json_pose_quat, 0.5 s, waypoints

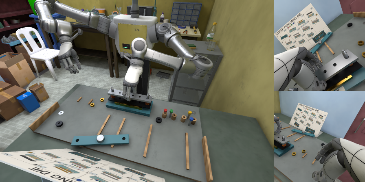R 552 -191 152, 0 34 -94, 98 16 6, 31, tips 15 27 134, 26 75 135, 7 74 136, -11 43 71. L 611 136 90, 0 0 -100, -100 -1 0, 34, tips 15 -26 134, 26 -76 135, 8 -76 135, -11 -46 60. Base. Camera 1085 298 517, -75 -20 -63, -27 96 2
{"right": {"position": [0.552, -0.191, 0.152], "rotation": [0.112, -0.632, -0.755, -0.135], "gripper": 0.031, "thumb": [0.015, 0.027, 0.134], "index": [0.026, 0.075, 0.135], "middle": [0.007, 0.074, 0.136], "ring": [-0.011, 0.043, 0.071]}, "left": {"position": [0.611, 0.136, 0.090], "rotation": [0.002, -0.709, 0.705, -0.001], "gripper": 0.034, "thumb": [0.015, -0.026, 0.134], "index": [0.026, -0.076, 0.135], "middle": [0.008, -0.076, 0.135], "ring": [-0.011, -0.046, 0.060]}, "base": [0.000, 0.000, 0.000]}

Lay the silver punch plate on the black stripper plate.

{"left": {"position": [0.611, 0.135, 0.091], "rotation": [0.002, -0.709, 0.705, -0.002], "gripper": 0.037, "thumb": [0.014, -0.024, 0.134], "index": [0.026, -0.078, 0.136], "middle": [0.008, -0.078, 0.136]}}
